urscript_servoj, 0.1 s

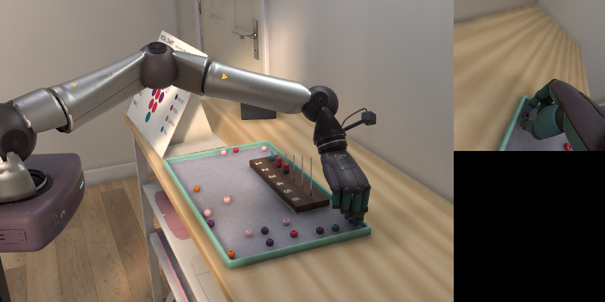R joints -44 81 -69 59 36 60 70, 701 78 25, 0 0 -100, 37 -93 0, 2, tips 15 34 124, 16 59 125, 7 44 70, -10 40 62, -21 40 56. Torso joints 690. Camera 521 -921 598, -6 92 -39, 100 4 -5
servoj([-0.7729, 1.4116, -1.2092, 1.0332, 0.6257, 1.0512, 1.2273])
rq_move(249)
set_thumb([0.015, 0.034, 0.124])
set_index([0.016, 0.059, 0.125])
set_middle([0.007, 0.044, 0.070])
set_ring([-0.010, 0.040, 0.062])
set_little([-0.021, 0.040, 0.056])
set_torso([0.690])

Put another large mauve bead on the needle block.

servoj([-0.8726, 1.3137, -1.1953, 1.2378, 0.6165, 0.9250, 1.0768])
rq_move(255)
set_thumb([0.016, 0.044, 0.121])
set_index([0.018, 0.051, 0.122])
set_middle([0.007, 0.044, 0.067])
set_ring([-0.010, 0.040, 0.059])
set_little([-0.021, 0.040, 0.054])
